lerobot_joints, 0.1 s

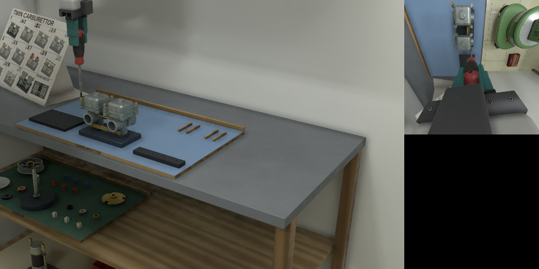R joints -78 82 86 137 -87 -99 22, 593 62 306, 0 0 -100, -98 -18 0, 31. Torso joints 593. Base. Camera -581 -1080 705, 78 48 -39, 53 -85 2
{"j1.pos": -78.0, "j2.pos": 81.6, "j3.pos": 86.3, "j4.pos": 136.5, "j5.pos": -86.9, "j6.pos": -98.7, "j7.pos": 21.9, "grip.pos": 33, "t1.pos": 593.2, "forward.pos": 0.0, "left.pos": 0.0, "turn_left.pos": 0.0}

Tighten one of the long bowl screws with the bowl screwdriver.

{"j1.pos": -77.9, "j2.pos": 81.5, "j3.pos": 86.0, "j4.pos": 136.3, "j5.pos": -87.0, "j6.pos": -99.0, "j7.pos": -7.2, "grip.pos": 23, "t1.pos": 592.5, "forward.pos": 0.0, "left.pos": -0.2, "turn_left.pos": 0.0}
